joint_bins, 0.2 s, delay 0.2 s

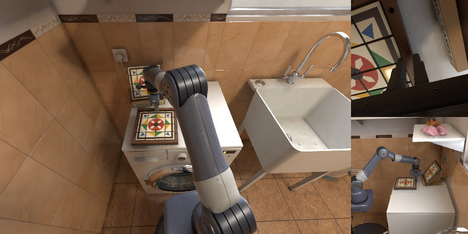R joints -19 53 56 0 72 -67, 611 187 40, 0 -1 -100, 100 -8 0, 15. Torso joints 448. Base. Camera 20 145 621, 66 -7 -75, -11 -99 0

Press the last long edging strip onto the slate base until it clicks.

128 127 130 128 126 128 69 128 128 128 128
